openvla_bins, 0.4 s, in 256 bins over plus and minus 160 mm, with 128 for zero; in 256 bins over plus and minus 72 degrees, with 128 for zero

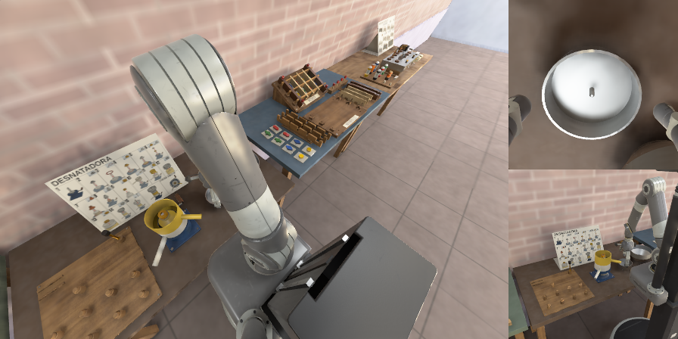R -185 100 827, 0 58 81, -22 -80 57, 131, tips 0 -78 176, 30 124 157, 0 76 178, -30 124 157. Base. Camera 792, 0 -59 -80

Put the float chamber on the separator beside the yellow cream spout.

128 142 146 128 128 128 219 128 128 128 128 128 128 128 128 128 128 128 128 128 128 128
